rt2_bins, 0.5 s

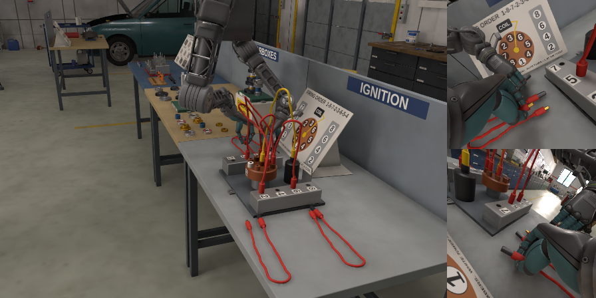R -226 -37 831, -2 14 -99, 87 50 5, 11, tips 15 34 123, 21 60 125, 4 61 124, -13 58 122. L -99 -23 875, -2 13 -99, 97 23 1, 10, tips 15 -36 124, 21 -61 125, 4 -61 125, -12 -57 122. Base. Camera 101 1534 1500, -6 -92 -39, -100 6 2

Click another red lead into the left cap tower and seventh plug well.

0 143 144 155 136 81 181 255 128 123 131 128 130 129 128 128 128 128 127 128 161 125 143 119 138 120 255 128 128 128 128 128 128 128 128 128 128 128 128 128 128 128
